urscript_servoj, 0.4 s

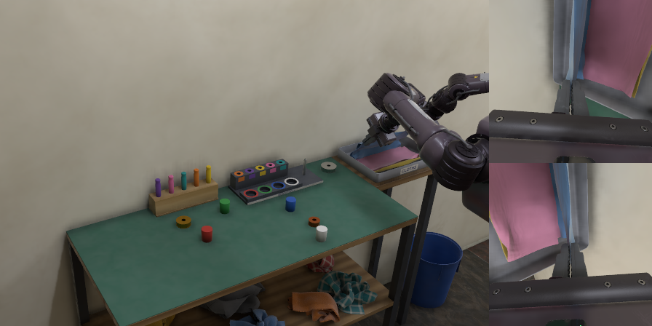R joints 109 41 -123 90 -42 -13 45, 678 -225 102, 61 3 -79, 79 4 61, 3. L joints 107 0 -121 73 -56 -13 77, 666 -14 102, 62 3 -79, -78 -4 -62, 2. Torso joints 663. Base. Camera -758 1285 1038, 76 -43 -49, -47 -88 4
servoj([1.8946, 0.7201, -2.1528, 1.5721, -0.7380, -0.2332, 0.7802]) # right
rq_move(249) # right
servoj([1.8608, 0.0070, -2.1183, 1.2750, -0.9750, -0.2243, 1.3487]) # left
rq_move(249) # left
set_torso([0.663])
set_base([0.000, 0.000, 0.0000])

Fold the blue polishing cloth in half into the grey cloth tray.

servoj([1.8891, 0.7395, -2.1570, 1.6047, -0.7306, -0.2568, 0.7815]) # right
rq_move(255) # right
servoj([1.8525, 0.0126, -2.1178, 1.3053, -0.9778, -0.2491, 1.3687]) # left
rq_move(255) # left
set_base([0.000, 0.000, -0.0002])
